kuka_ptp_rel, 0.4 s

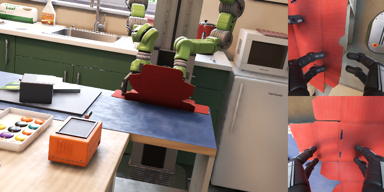R joints -16 -20 52 66 143 108 71, 476 -95 20, 17 0 -99, -1 100 0, 97, tips 18 -58 147, 18 56 146, -18 57 147, -18 -58 147. L joints -37 -45 46 89 8 -82 63, 367 60 -6, 44 -1 -90, -90 1 -44, 47, tips 18 31 130, 18 -32 130, -18 -32 131, -18 32 130. Torso joints 815. Base. Camera 1889 56 452, -95 -8 -29, -13 98 14

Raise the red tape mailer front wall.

R: PTP_REL {A1 0.03, A2 -0.15, A3 -0.03, A4 0.27, A5 0.21, A6 -0.20, A7 0.29}
R: GRIP(101.1)
R: SET_thumb({thumb_x 0.0, thumb_y 0.4, thumb_z 1.1})
R: SET_index({index_x 0.0, index_y 1.0, index_z 0.2})
L: PTP_REL {A1 3.95, A2 0.68, A3 4.05, A4 1.12, A5 4.42, A6 -5.58, A7 -4.42}
L: GRIP(47.3)
